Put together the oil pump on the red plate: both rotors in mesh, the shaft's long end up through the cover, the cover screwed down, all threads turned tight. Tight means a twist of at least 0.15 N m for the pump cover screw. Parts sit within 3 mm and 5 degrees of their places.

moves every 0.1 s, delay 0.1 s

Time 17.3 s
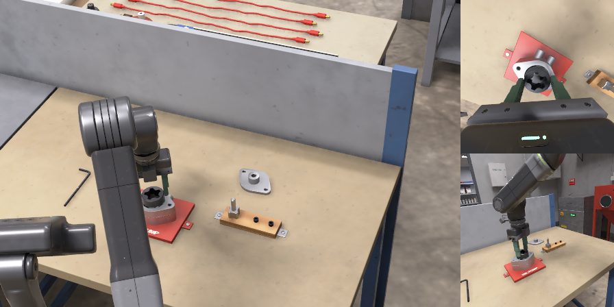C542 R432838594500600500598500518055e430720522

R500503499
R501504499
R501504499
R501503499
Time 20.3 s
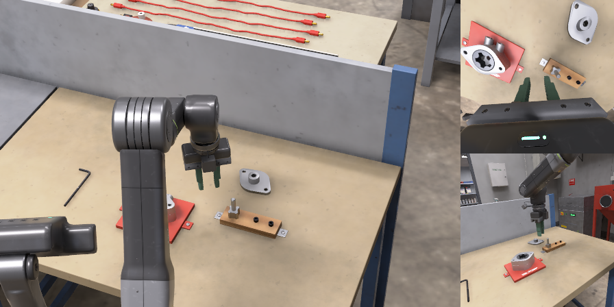C542 R471827590499600500598501518028e447716517

R529508495500500499500
R517510496
R506509498
R502507499
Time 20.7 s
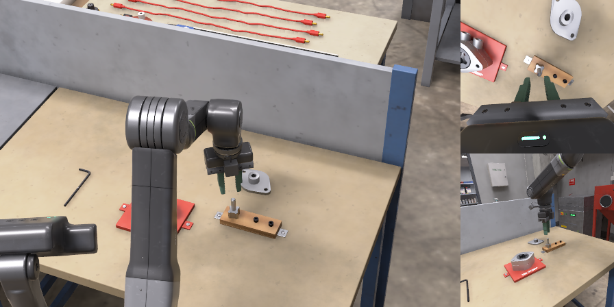C542 R481831588500600500598500518028e453717518

R500504499
hold
hold
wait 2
R502508499
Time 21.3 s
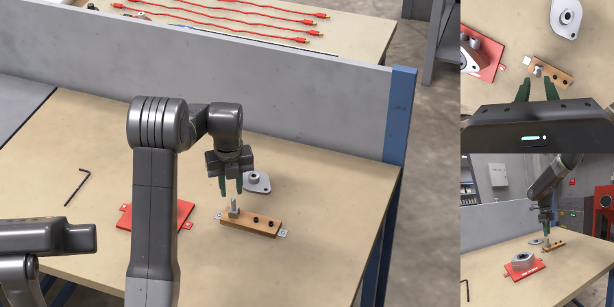C542 R482832588500600500598500518028e453718520

R503516499
R502520499
R501519499
R500515499
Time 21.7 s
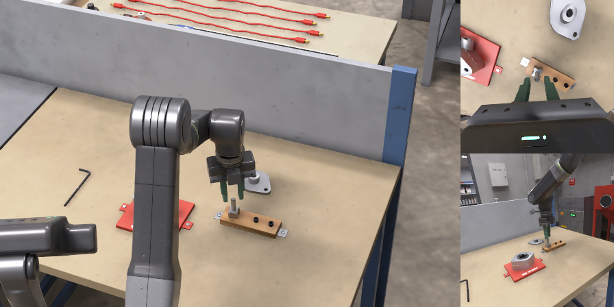C542 R482838588500600500598500518028e454721523

R500511499
R500505499
hold
hold
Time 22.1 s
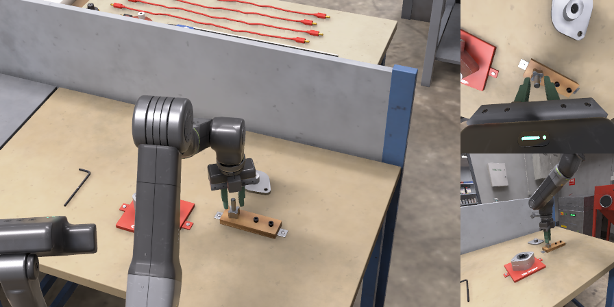C542 R483844588500600500598500518028e455723525

R500500499500500500471
hold
hold
hold
hold
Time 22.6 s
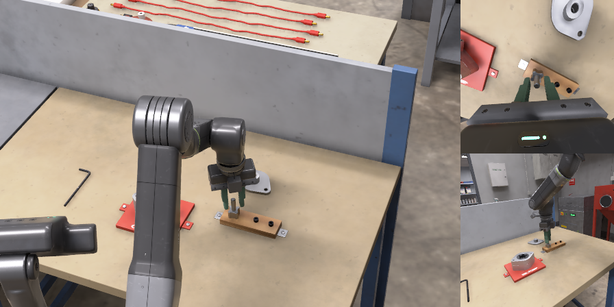C542 R483844588500600500598500518028e455723525

hold
hold
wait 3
R500489499
R498479499
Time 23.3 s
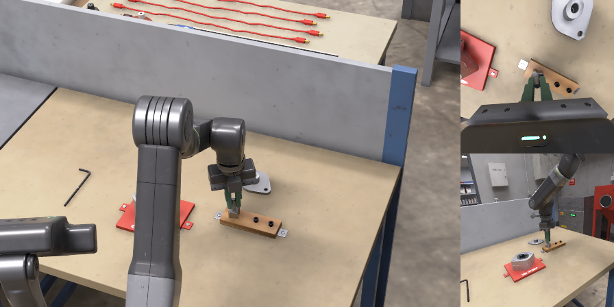C542 R483844588500600500598500518011e455723525

R493472500
R485471501501501500500
R473473503501502500500
R461477505500503500500
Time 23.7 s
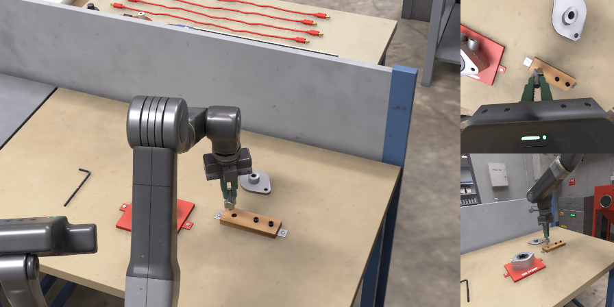C542 R479833589500600501598500517011e452718520

R455482506500504500500
R453486506500505500500
R453489505500505501500
R452490506500505501500
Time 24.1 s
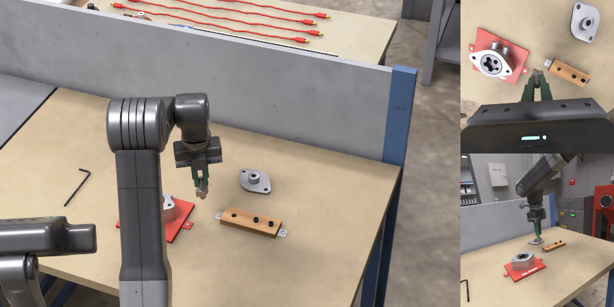C542 R461826591501600501599499511011e443715515

R453492506500504500500
R455496505500504500500
R463502504
R473507503500502501500
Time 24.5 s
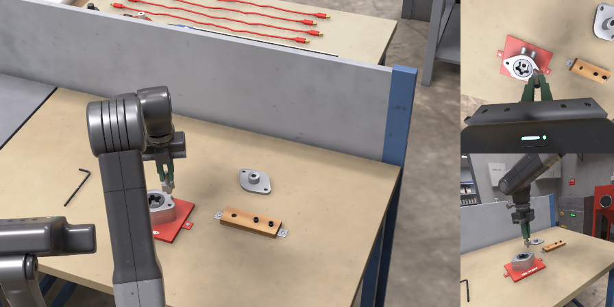C542 R440823593501600500600499505011e435715515

R485509501
R494508499
R499505498
R500503499
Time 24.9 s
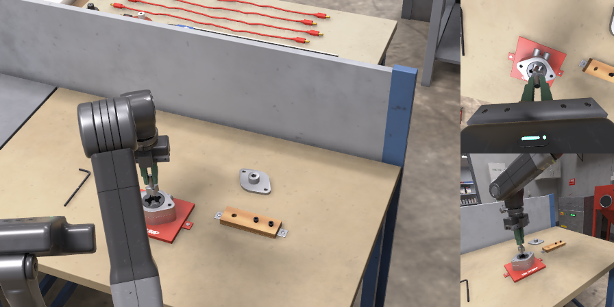C542 R432827594500600500600500503011e431717517

hold
hold
hold
R501500498
R501502498
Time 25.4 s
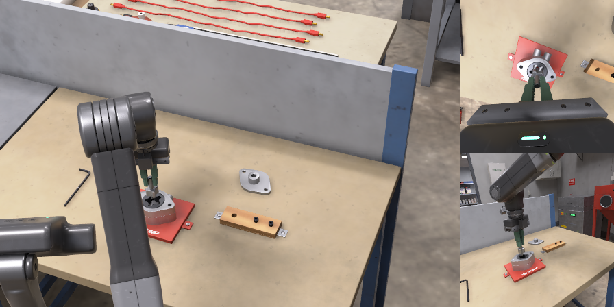C542 R432828594500600500600500503011e431717517

R501504498
R501504498
R501504499
R501503499
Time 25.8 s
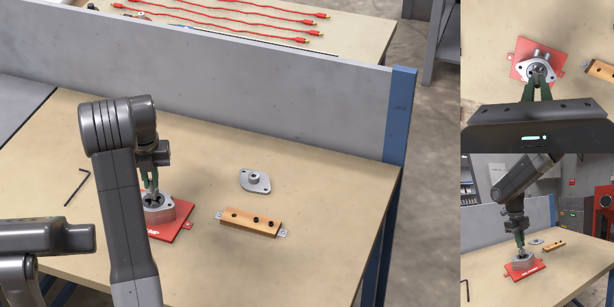C542 R432830594500600500600500503011e431718518

R501503499
R500504498
R500504498
R500504499
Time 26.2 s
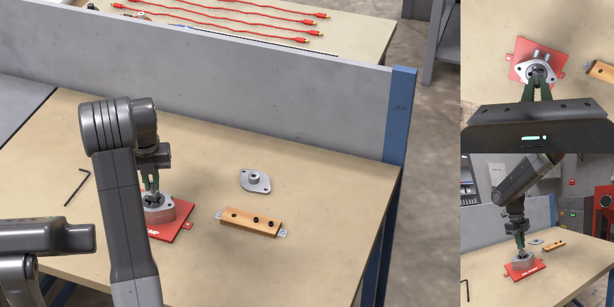C542 R432832594500600500600500503011e431718519

R501504499
R501504499
R501504498
R500504498
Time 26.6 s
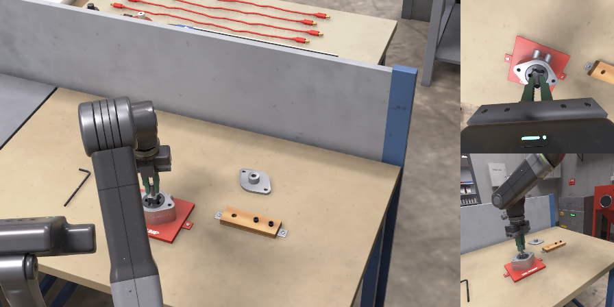C542 R432834594500600500600500503011e431719520

R500504498
R501504499
R501504499
R501503499
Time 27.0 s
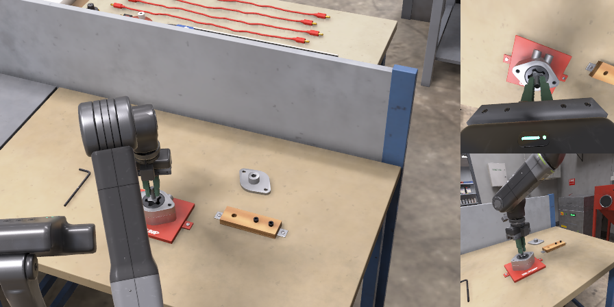C542 R432837594500600500600500503011e430720522

R500502499
hold
hold
hold
